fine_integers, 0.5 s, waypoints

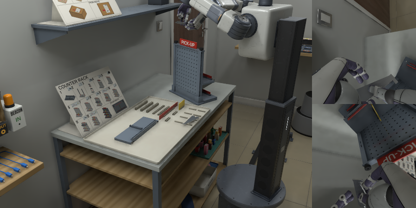R 580 16 469, 98 17 -14, -20 44 -88, 0, tips 14 41 124, 18 52 124, 7 52 124, -10 43 56, -22 41 51. L 601 22 480, -16 46 -87, -80 45 39, 43, tips 15 -18 125, 24 -75 125, 6 -75 125, -10 -41 65, -22 -39 59. Base. Camera -739 1617 791, 65 -64 -40, -71 -71 -2
58030,1648,46947,-10312,14222,-6788,0,1373,4071,12368,1762,5230,12434,713,5249,12384,-1007,4281,5608,-2174,4129,5075,60059,2197,47962,-14094,26050,7638,4274,1486,-1751,12453,2429,-7524,12537,640,-7524,12515,-971,-4050,6463,-2162,-3866,5910,0,0,0

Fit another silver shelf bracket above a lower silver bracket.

57968,1645,47027,-10320,14161,-6852,0,1673,7271,10668,1931,3677,11749,456,3864,11586,-1037,4221,5636,-2120,4089,5160,60659,303,51475,-14042,26090,7677,4312,1507,-1736,12458,2426,-7532,12534,636,-7532,12511,-972,-4049,6541,-2145,-3867,5918,-23,42,-8
